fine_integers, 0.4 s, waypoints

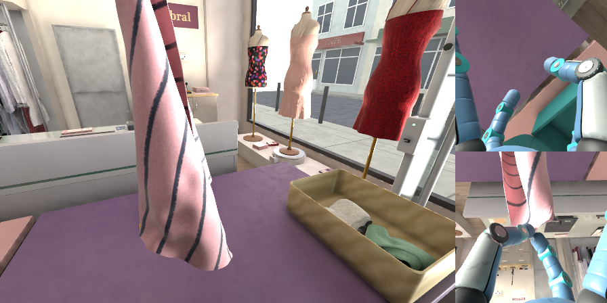R 445 -66 1360, 47 4 -88, 62 70 36, 0, tips 0 -5 122, 96 0 108, 0 9 122, -96 0 108. L 301 243 1080, 1 -33 -94, -99 16 -7, 40, tips 0 27 123, 90 0 114, 0 -27 123, -92 0 112. Base. Head -25 22. Camera 160 -39 1223, 84 -39 -38, -42 -91 0
44539,-6561,136022,10349,24779,3123,15,0,-488,12153,9649,0,10828,0,866,12185,-9625,0,10831,30143,24281,108034,18776,-22244,3916,4019,0,2686,12292,9016,0,11370,0,-2674,12310,-9210,0,11213,0,0,0,-4350,3853

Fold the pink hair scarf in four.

44910,-1384,135683,12885,24057,4242,0,0,209,11728,9619,0,10808,0,-155,11662,-9601,0,10871,30113,24193,108037,18771,-22246,3924,4006,0,2719,12290,9416,0,11010,0,-2641,12303,-9556,0,10893,4,4,-9,-4400,3870
